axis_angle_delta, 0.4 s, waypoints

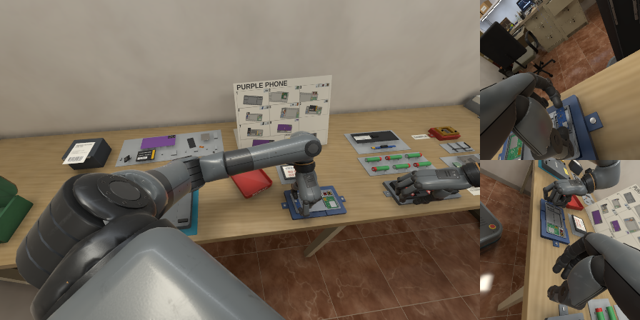R 651 -222 100, 0 -1 -100, -24 97 -1, 21, tips 17 28 124, 25 66 125, 6 66 125, -14 66 121. L 475 53 26, 0 -1 -100, 60 80 -1, 18, tips 18 -22 108, 26 -69 109, 6 -45 65, -13 -42 58. Base. Head 36 49. Camera 113 45 606, 53 38 -76, 59 -81 0

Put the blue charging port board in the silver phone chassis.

right position: 0.0 0.0 0.1; gripper: 2.1; thumb: 0.0 0.1 0.0; index: 0.0 0.0 0.0; middle: 0.0 0.0 -0.1; ring: 0.0 0.0 0.0
left position: 0.0 -0.1 -0.3; rotation: -0.42 -0.73 0.54 0.3; gripper: 0.3; thumb: 0.1 -0.3 -0.1; index: 0.0 0.5 -0.2; middle: 0.0 0.1 0.0; ring: 0.0 0.0 0.0
base: 0.0 0.0 0.0
head: -0.1 0.0
